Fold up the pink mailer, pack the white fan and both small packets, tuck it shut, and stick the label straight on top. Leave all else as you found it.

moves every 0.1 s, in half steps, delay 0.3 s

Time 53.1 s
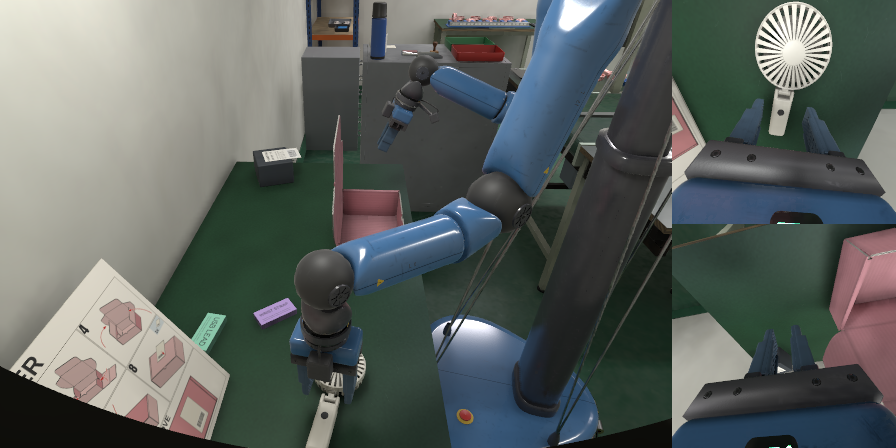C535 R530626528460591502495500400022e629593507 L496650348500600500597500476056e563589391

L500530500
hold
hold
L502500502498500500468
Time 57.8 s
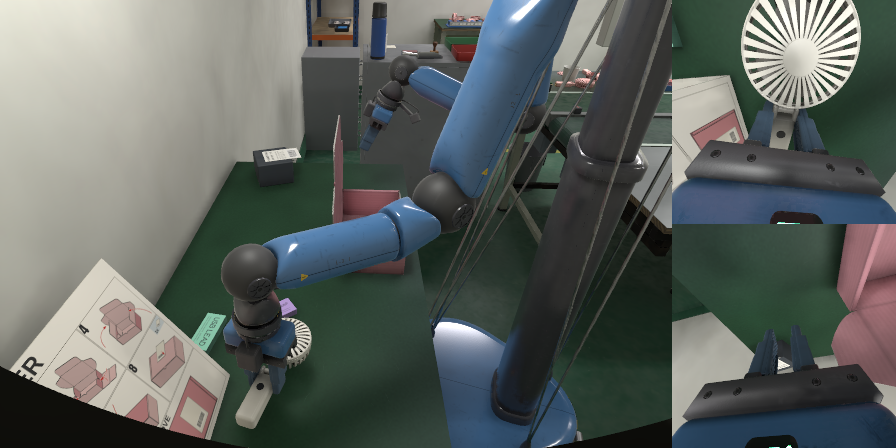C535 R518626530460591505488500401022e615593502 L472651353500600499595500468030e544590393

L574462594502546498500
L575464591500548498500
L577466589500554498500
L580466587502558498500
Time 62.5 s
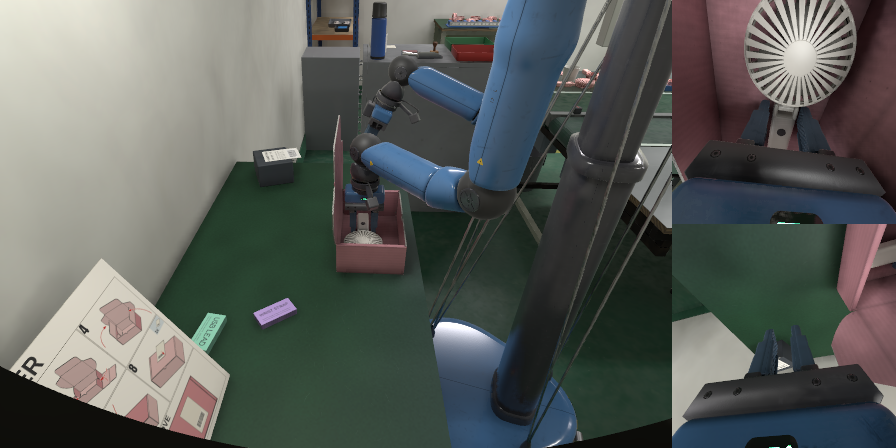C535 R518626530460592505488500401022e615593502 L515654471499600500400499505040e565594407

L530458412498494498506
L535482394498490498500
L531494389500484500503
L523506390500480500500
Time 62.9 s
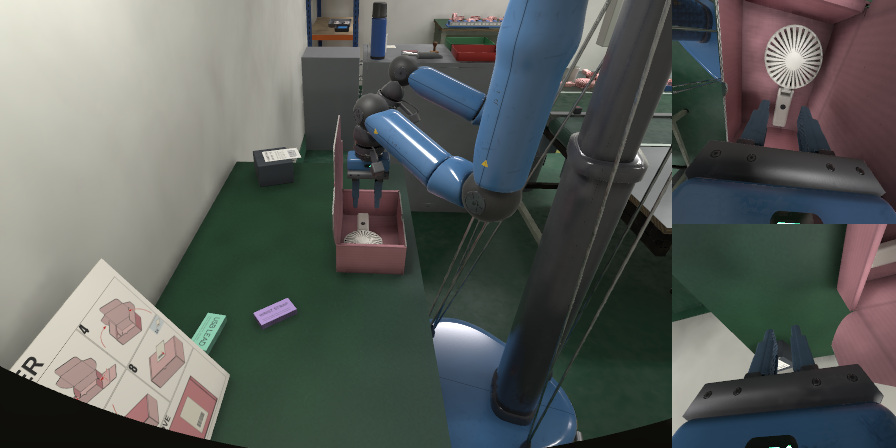C535 R518626530460592505488500401022e615593502 L518635463499600501400499503046e570593401

L515514393498474500503
L502520395498464500500
L490524395498456500500
L473526397498444502500
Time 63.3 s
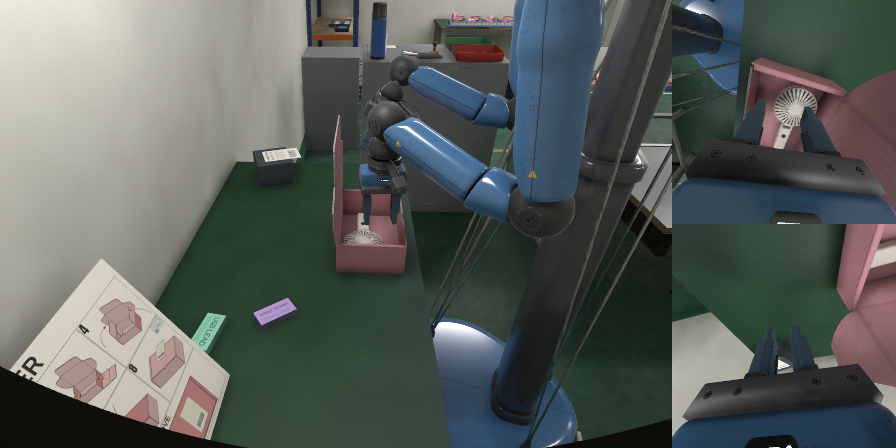C535 R518626530460591505488500401022e615593502 L524635436500600501401500487052e588590389

L456526402498434502504
L439522410498424500500
L424516417498416500500
L412508426498410500500
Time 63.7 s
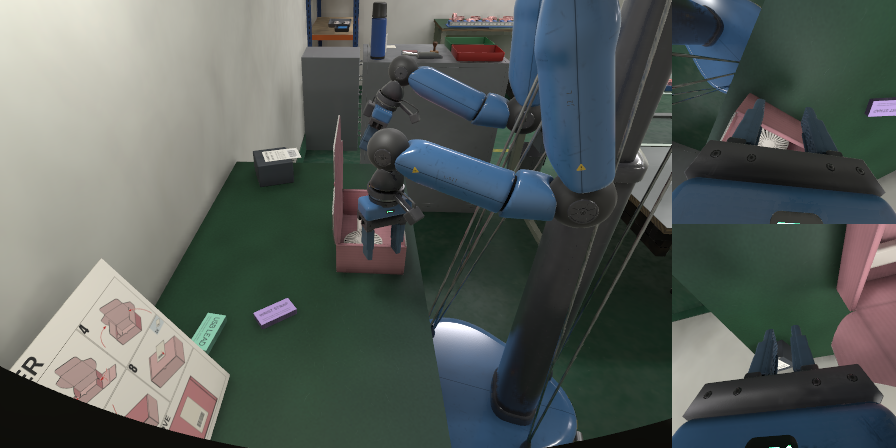C535 R518626530460591505488500401022e615593502 L519641414500600501414500449056e597588399

L405502437498406500505
L399496446498406502500
L396494454498408502503
L396494464500410500500
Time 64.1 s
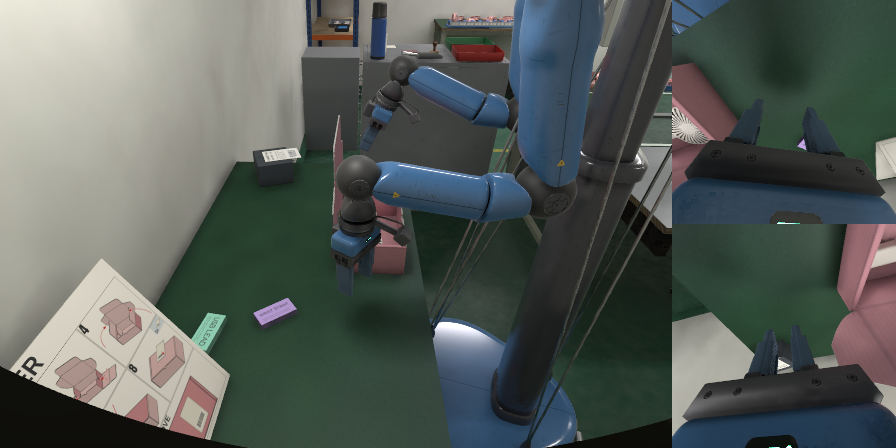C535 R518626530460591505488500401022e615593502 L500643399500600501464501407061e579593406

L395496472500412500500
L390502477500412500500
L388506481500412502500
L387512487500412502500
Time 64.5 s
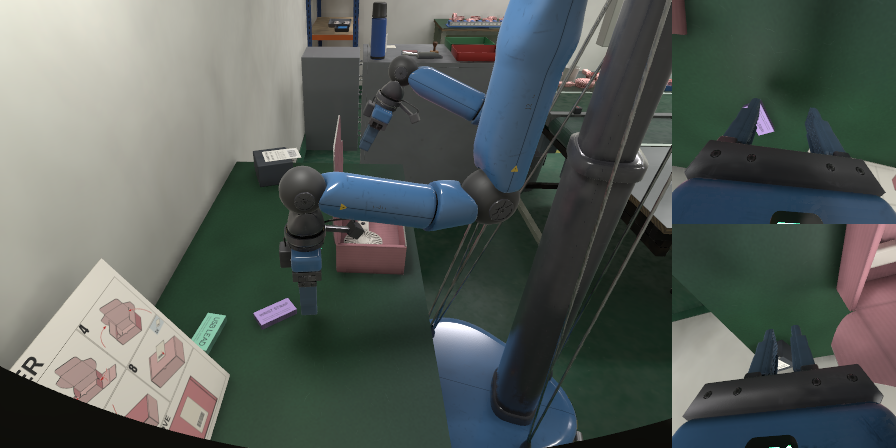C535 R518626530460591505488500401022e615593502 L477642390500600501532500405064e556593403

L388518493500414500500
L389522497500420500500
L396526502500428502500
L433518504500452502500
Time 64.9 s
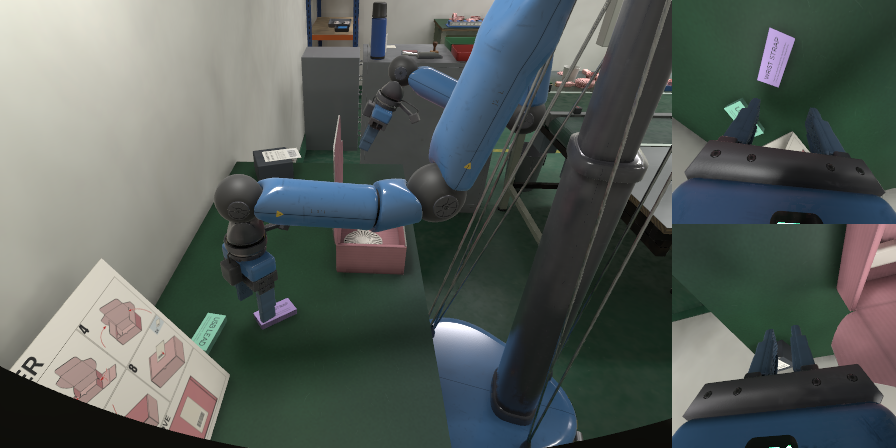C535 R518626530460591505488500401022e615593502 L455645387500600501579500439064e531586399

hold
L498500500
hold
L502500500500500502500
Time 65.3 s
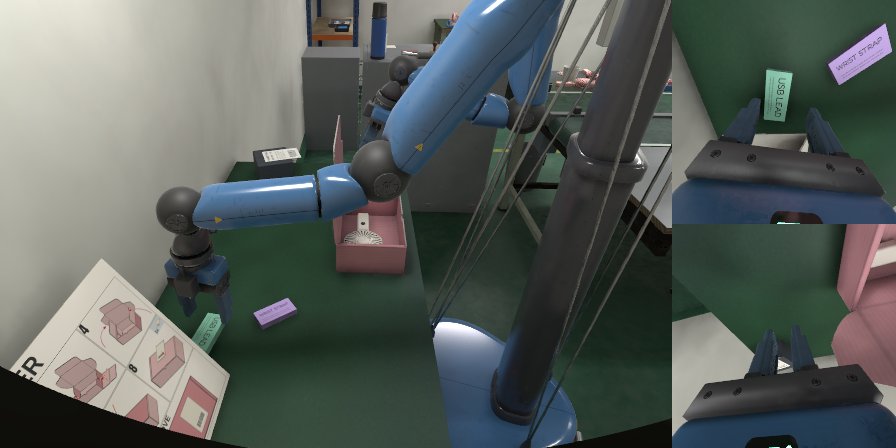C535 R517626530460592505488500401022e615593502 L437649388501600500598499479064e516578398

hold
hold
L492524499
L486552500498498500500
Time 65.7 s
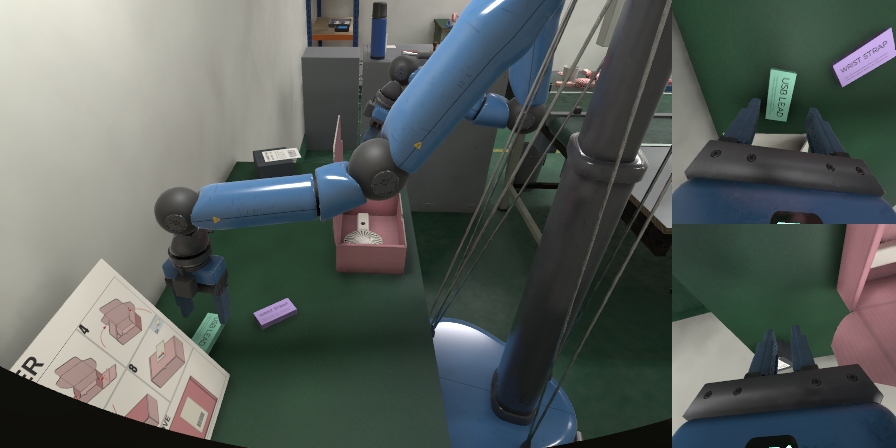C535 R518626530460591505488500401022e615593502 L438649388500600500598500479064e516578398

L490562500
L496556499
L500536500
L500512500
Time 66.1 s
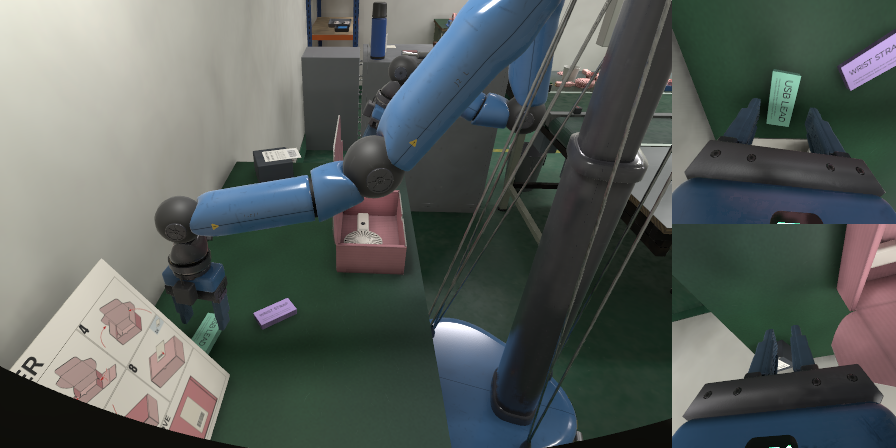C535 R518626530460591505488500401022e615593502 L436657388500600500598500480064e511574398

hold
L500498500500500500469
hold
hold
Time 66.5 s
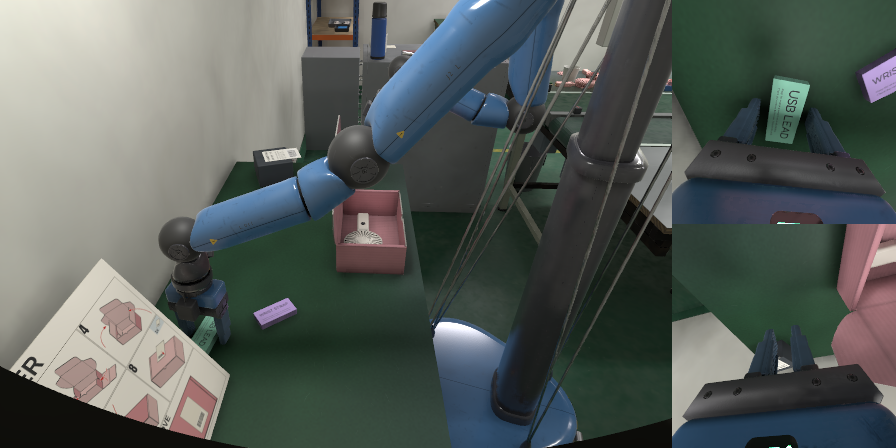C535 R518626530460592505488500401022e615593502 L436663388500600499598500480064e508572397

hold
hold
hold
hold
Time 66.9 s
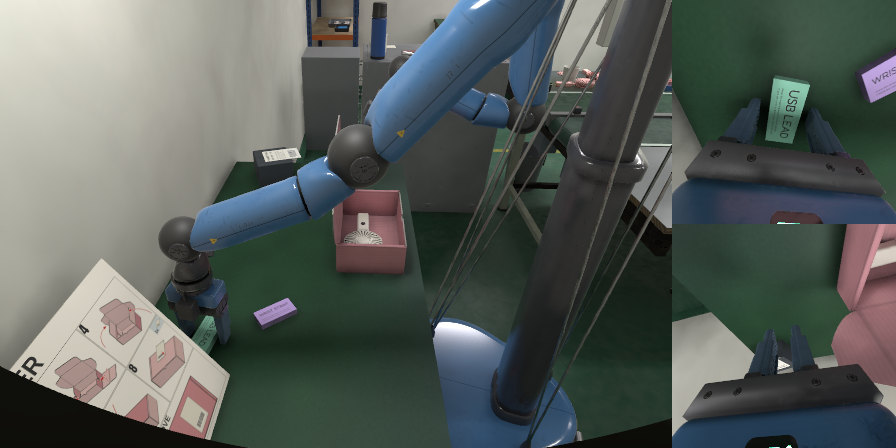C535 R518626530460591505488500401022e615593502 L436663388500600499598500480058e508572397

hold
L500498500500500500492
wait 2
L502500500
hold
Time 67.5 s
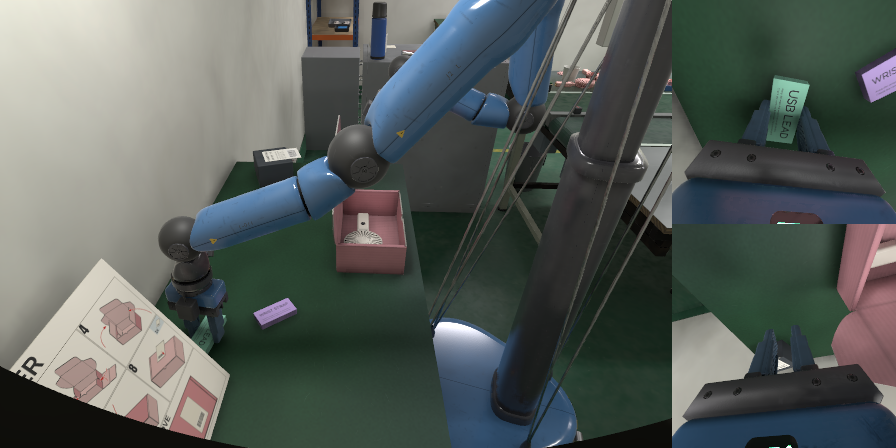C535 R518626530460591505488500401022e615593502 L436663388500600500598500480038e508572397

L502486500
L506454501
L514426502
L537426508500498500500
L567440512500496498500
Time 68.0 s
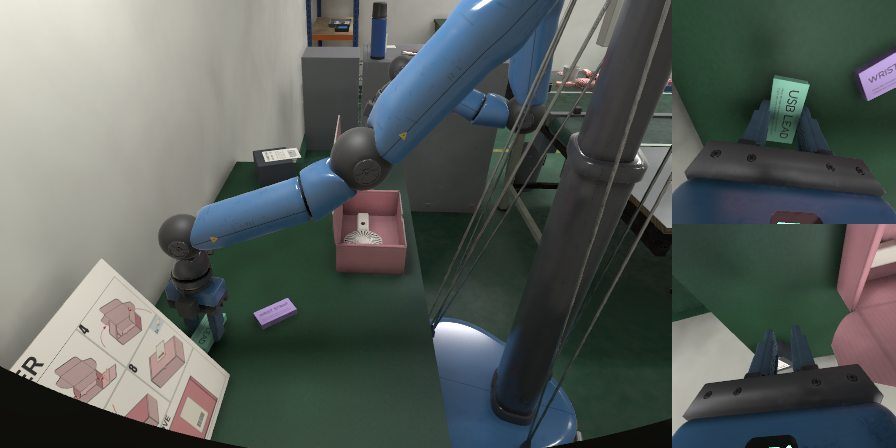C535 R518626530460592505488500401022e615593502 L436659388500600499598500480038e512575398

L587448515500496498500
L597450515500496498500
L605452516500496498500
L609456515500496498500
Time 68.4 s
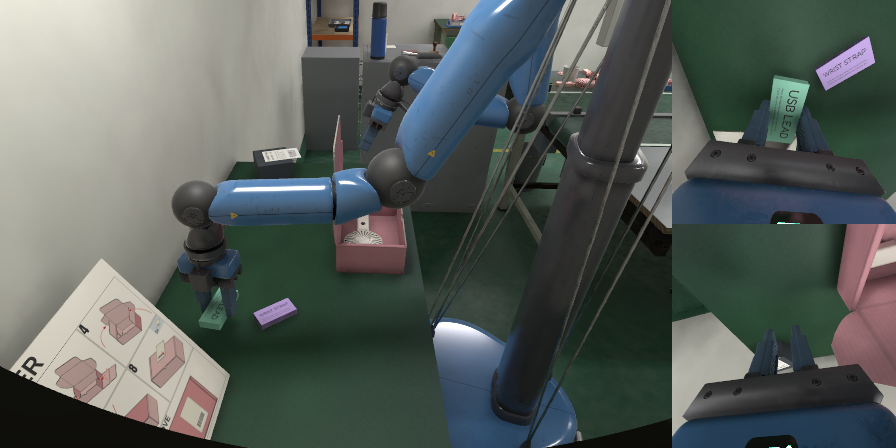C535 R518626530460592505488500401022e615593502 L449644390499600499598500482038e528585400

L613460515500494500500
L612464519500494500500
L612468523500496502500
L611472529501496504500
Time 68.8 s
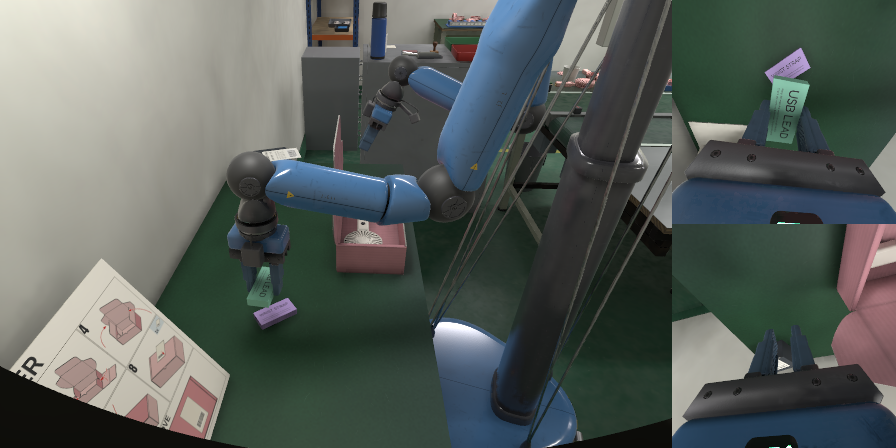C535 R518626530460592505488500401022e615593502 L472634393499600499599501486038e551592403

L607476539501494504500
L603482554500494502500
L595488569500494498500
L580494583503496496500
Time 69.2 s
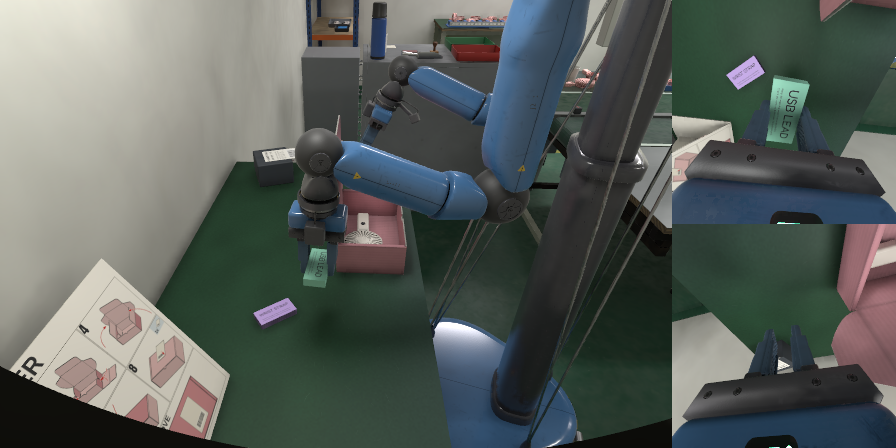C535 R518626530460592505488500401022e615593502 L496628400495600499599505489038e575593405

L564500597505496497500
L548506607503496496500
L535510613503496496500
L524512617
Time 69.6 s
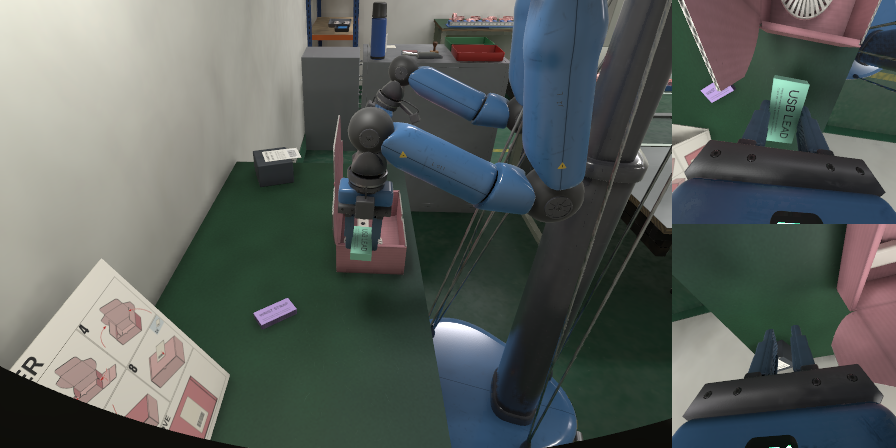C535 R518626530460591505488500401022e615593502 L516626420497600499600503493038e590590399

L518514618503498496500
L516516620
L514518620
L516522618502498498500
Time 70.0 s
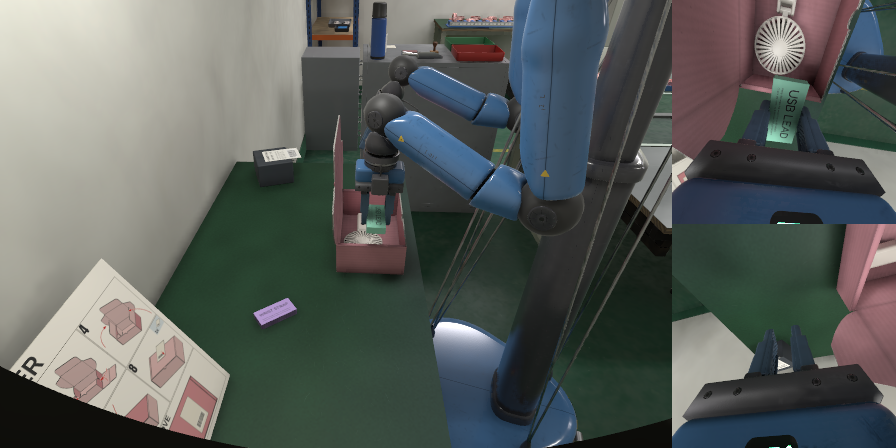C535 R518626530460591505488501401022e615593502 L521628442498600499600502495038e581592393

L522524617500498498500
L529526614
L530524596502500498500
L518514551
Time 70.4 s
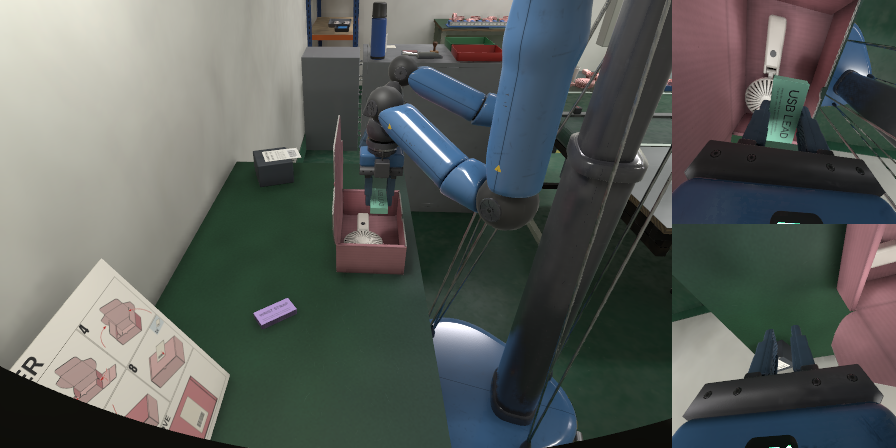C535 R518626530460592505488501401022e615593502 L525633467499600499600501496038e568594403

L506504515
L500500502
hold
hold
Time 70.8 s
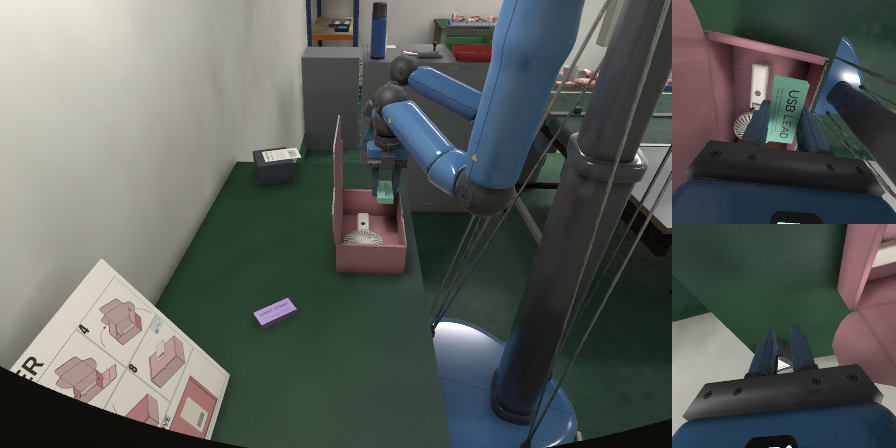C535 R518626530460591505488500401022e615593502 L529636480500600500600500496038e564593410

hold
L497500504
hold
L500500500
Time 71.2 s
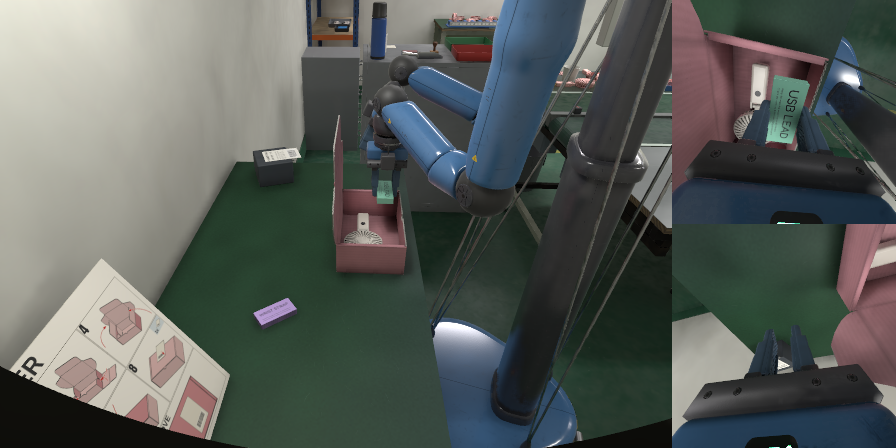C535 R518626530460591505488500401022e615593502 L529636480500600500600500496038e564593410

hold
hold
L500542498500502500500
L502584498
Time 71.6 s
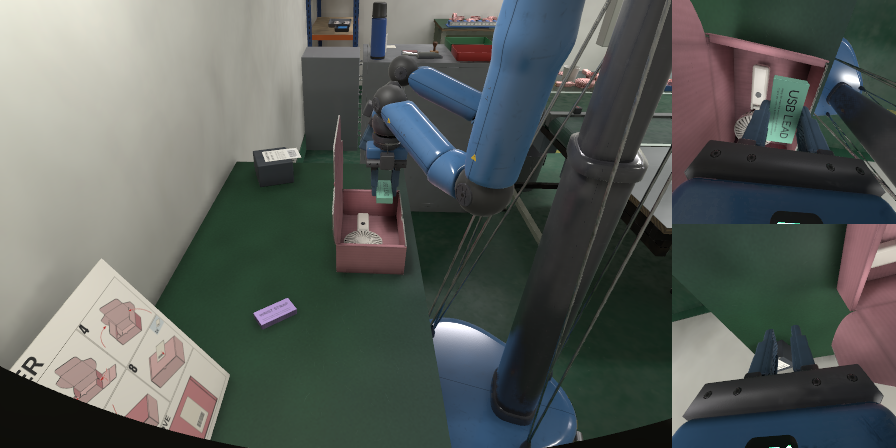C535 R518626530460591505488500401022e615593502 L528636480500600500600500496038e564593410

L502600498500502500500
L500594500
L500572500
L500542500
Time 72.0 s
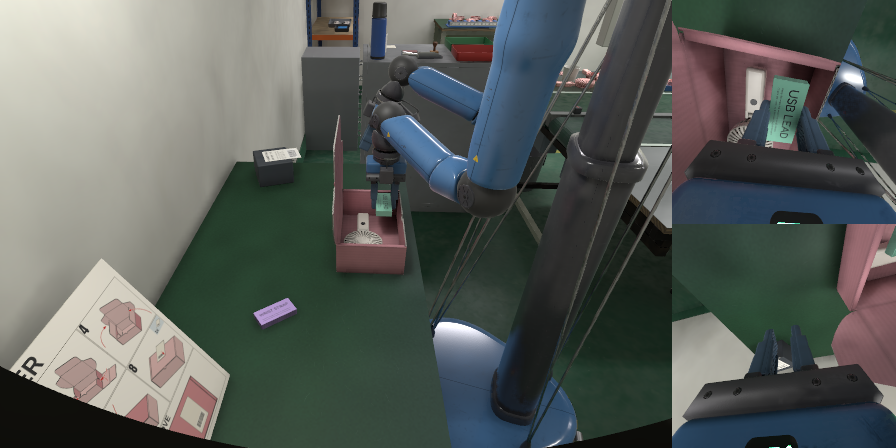C535 R518626530460591505488500401022e615593502 L529654480500600499600500495038e565594409

L500518500
hold
hold
hold
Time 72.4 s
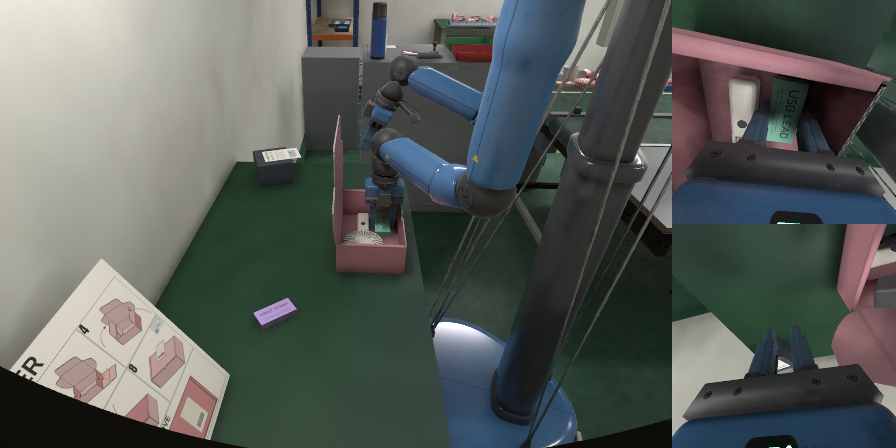C535 R518626530460591505488500401022e615593502 L529662480500600500600500495038e565594409

hold
hold
L502498498
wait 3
L500500500500500500511
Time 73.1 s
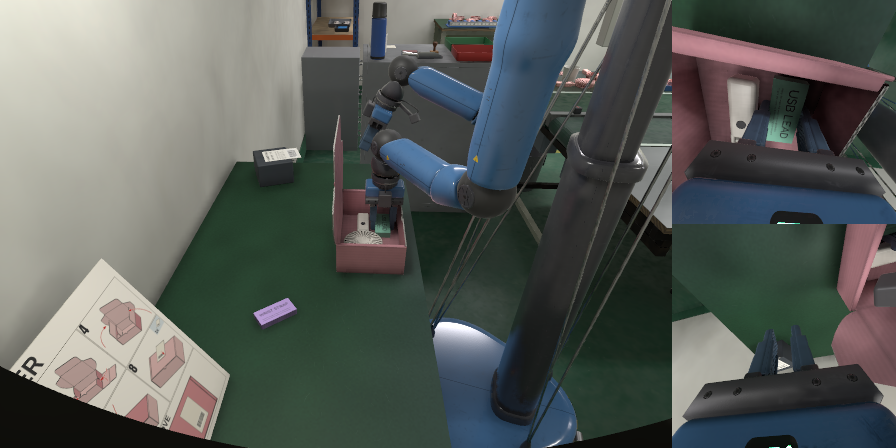C535 R518626530460591505488500401022e615593502 L529662479500600500600500495038e565594409

hold
hold
hold
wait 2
L500452500
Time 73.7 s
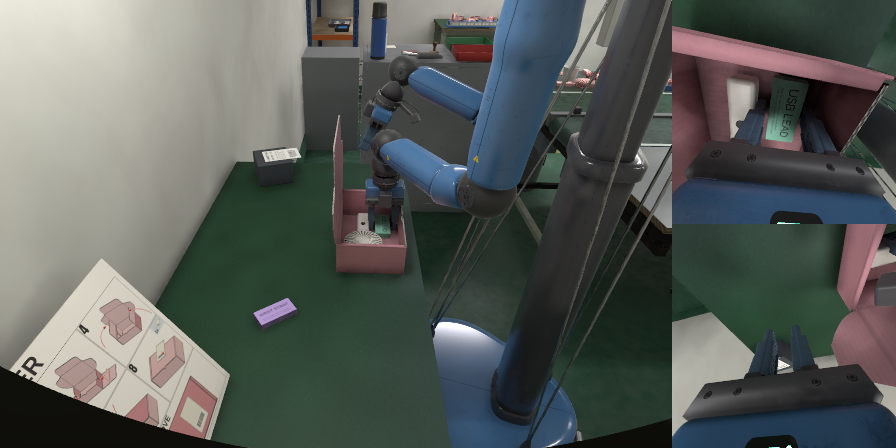C535 R518626530460591505488500401022e615593502 L529662479500600500600500495049e565594409

L500402500
L499386494
L499394480498502500503
L497428441498506500500
L493466402498508500504
